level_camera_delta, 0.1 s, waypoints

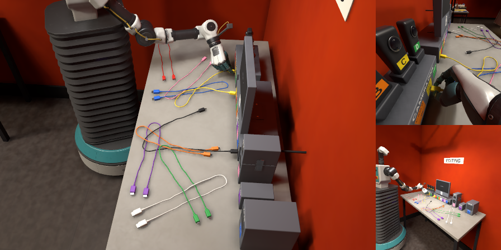R 207 1052 1341, 57 82 -7, -16 4 -99, 1, tips 13 36 123, 21 59 126, 7 45 63, -10 43 56, -22 42 51. Base. Camera 1089, 0 73 68, 100 0 0

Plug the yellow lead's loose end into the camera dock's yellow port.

R509500503503503497499t510519493i500476489m500500501r500499499l501500500 B500500500
